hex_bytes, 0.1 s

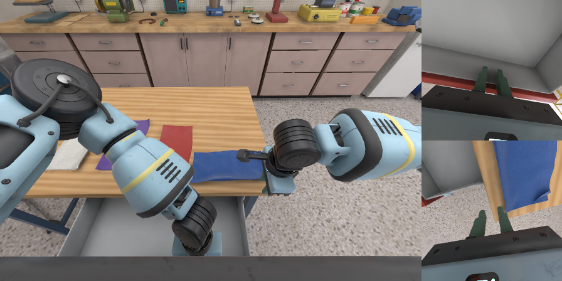R 159 438 215, 1 99 10, 1 -10 99, 26. L -30 551 43, 0 97 -24, 100 0 0, 20. Base. Head 0 49. Camera 1355, 0 75 66, 100 0 0

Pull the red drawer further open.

800800800800800800C277E0801808800800800D0F800800800800800
